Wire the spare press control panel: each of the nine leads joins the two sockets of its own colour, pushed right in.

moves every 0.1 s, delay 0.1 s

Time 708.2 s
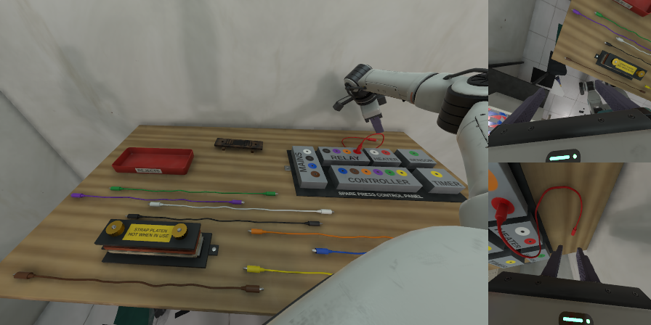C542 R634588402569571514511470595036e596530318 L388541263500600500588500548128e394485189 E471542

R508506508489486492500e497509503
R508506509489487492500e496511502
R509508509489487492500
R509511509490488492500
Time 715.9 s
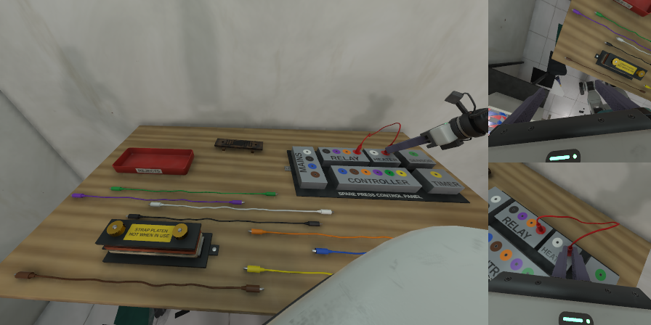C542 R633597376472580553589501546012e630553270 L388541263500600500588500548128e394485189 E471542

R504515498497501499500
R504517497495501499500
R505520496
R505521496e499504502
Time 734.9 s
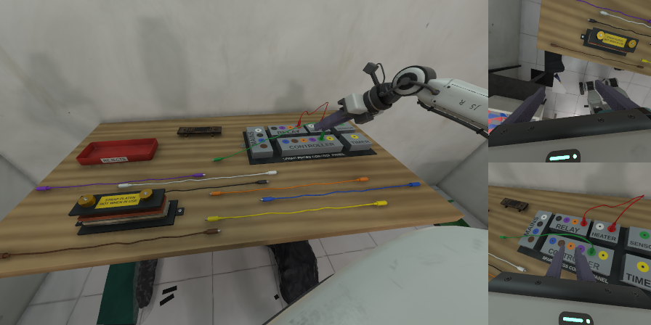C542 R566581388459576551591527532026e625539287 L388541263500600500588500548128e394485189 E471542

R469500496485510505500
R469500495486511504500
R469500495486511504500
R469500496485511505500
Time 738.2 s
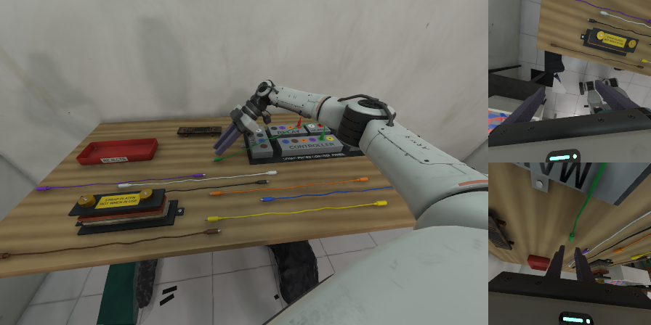C542 R473598375433571476533500406026e562545330 L388541263500600500588500548128e394485189 E471542

R501524500
R500518500500501500500
R500510500
hold
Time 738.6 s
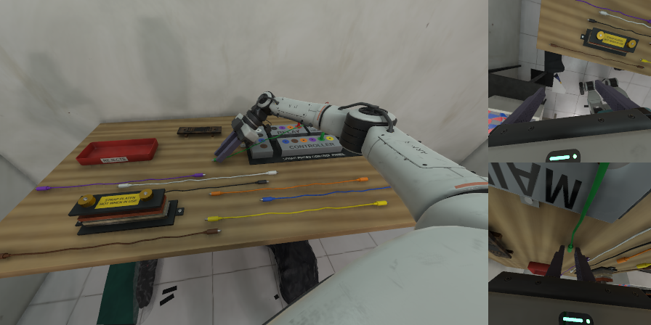C542 R474607375432571480529500404026e564549329 L388541263500600500588500548128e394485189 E471542

hold
R500501500500500500474
hold
hold
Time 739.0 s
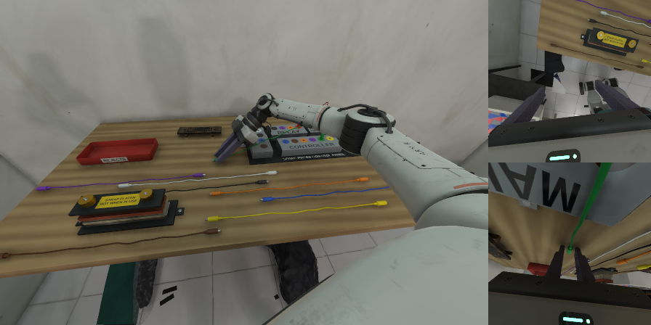C542 R474608375432571480529500404024e564549329 L388541263500600500588500548128e394485189 E471542

hold
hold
hold
R503491502
R507479504501500499500
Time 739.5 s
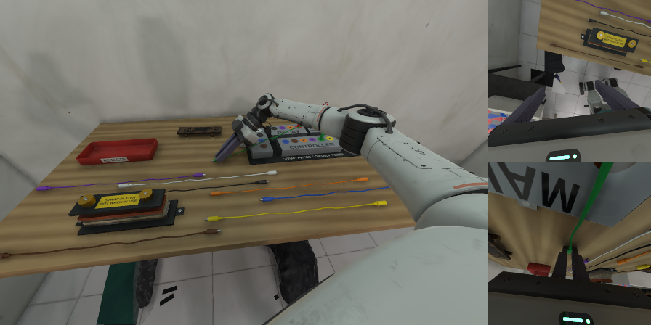C542 R474608375432571480529500404012e564549329 L388541263500600500588500548128e394485189 E471542

R513467505502499498500
R520462506504497495500
R530463509506495492500e510471500
R539469510508494490500
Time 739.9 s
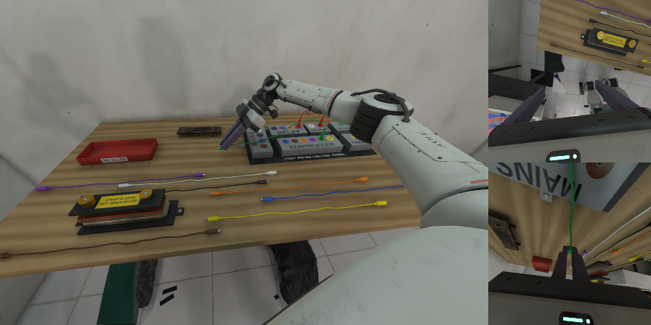C542 R481593378437575482531504405012e568542329 L388541263500600500588500548128e394485189 E471542

R545477512510493489500
R548484513511493488500
R550489514511493487500
R552492514511493487500
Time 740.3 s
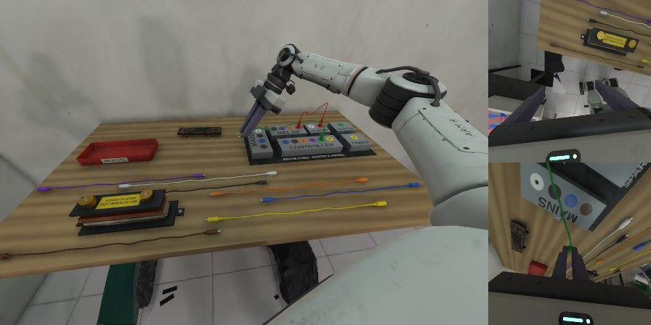C542 R501584383452587489542512410012e573532328 L388542263500600500588500548128e393485189 E471542

R552492513511493487500
R552493513511493487500
R551493514510492488500
R551493514510493488500
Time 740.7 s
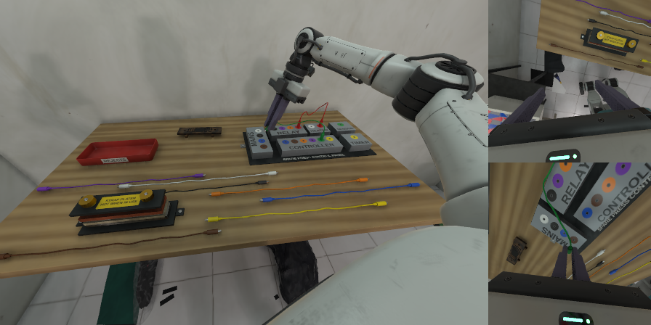C542 R524581389470595500555518418012e581527325 L388542263500600500588500548128e393485189 E471542

R551493514511493487500
R551492514511493487500
R551492514511493487500e520494487
R552493514511493487500
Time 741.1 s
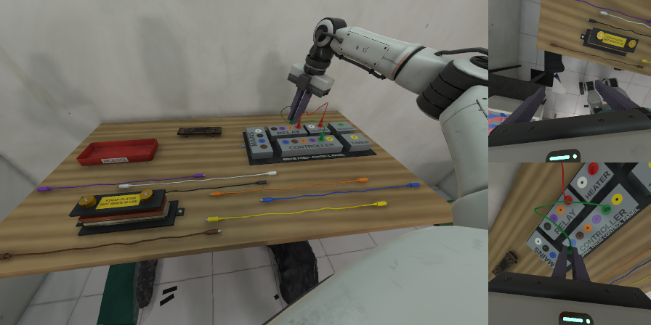C542 R547577396488598514567519428012e589525321 L388542263500600500588500548128e393485189 E471542

R552493514511493488500
R551493514511493488500
R551492514511493487500
R551493514511493487500
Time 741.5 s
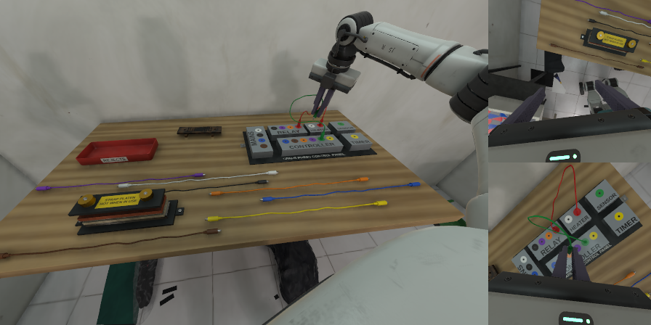C542 R570573402504595530578516439012e598524316 L388541263500600500588500548128e394485189 E471542

R551495515511493488500
R551498518511493488500
R548504523511493488500
R544511527511493488500
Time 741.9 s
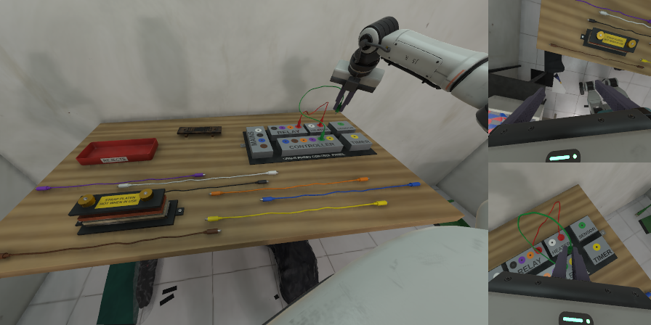C542 R593572410516587547586510451012e607527310 L388541263500600500588500548128e394485189 E471542

R538518531511493488500
R530524534510494489500e498505502
R523529533508496493500
R517529529505498496500
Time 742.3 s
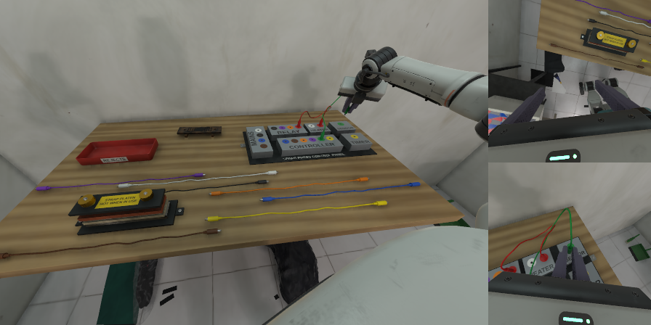C542 R608581423525576561592502460012e609531309 L388541263500600500588500548128e394485189 E471542

R511527520503499498500
R505522511
R502512504
hold
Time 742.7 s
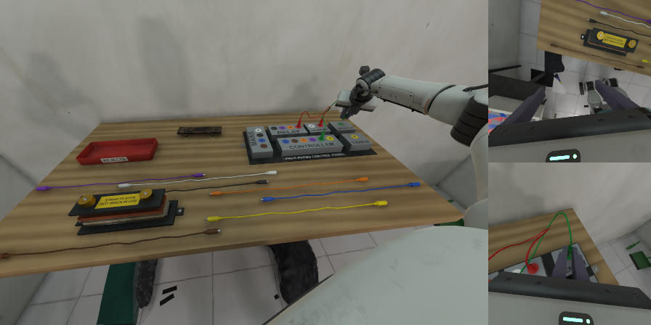C542 R613591431526573564592501462012e604534313 L388541263500600500588500548128e394485189 E471542

hold
R499500500
hold
R499501501
hold
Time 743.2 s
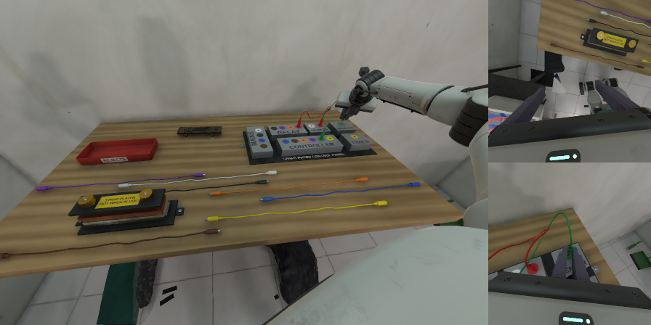C542 R613592431526573564592501462012e603534314 L388541263500600500588500548128e394485189 E471542

R499500500
hold
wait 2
R500503500
R501507500
